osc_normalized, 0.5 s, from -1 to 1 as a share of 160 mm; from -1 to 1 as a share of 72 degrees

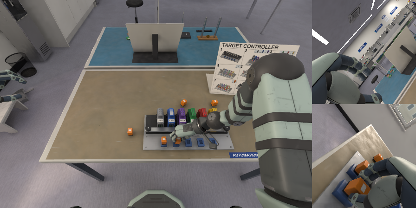R 392 -102 874, 2 17 -99, 0 99 17, 17, tips 13 24 104, 20 53 105, 6 53 105, -8 36 47. L 424 418 1182, 61 -22 -76, -71 27 -65, 34, tips 13 -16 104, 20 -63 105, 5 -63 105, -8 -34 55. Base. Head 0 53. Camera 128 1 1494, 61 0 -80, 0 -100 0

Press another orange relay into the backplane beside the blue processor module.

[-0.001, 0.030, -0.012, -0.095, 0.002, 0.000, 0.95, 0.000, 0.000, 0.000, 0.000, 0.000, 0.000, 0.000, 0.000, 0.000, 0.000, 0.000, 0.000, -0.002, 0.002, 0.001, 0.000, 0.000, 0.000, 0.14, 0.000, 0.000, 0.000, 0.000, 0.000, 0.000, 0.000, 0.000, 0.000, 0.000, 0.000, 0.000, 0.000, 0.000, 0.000, 0.000, 0.000]
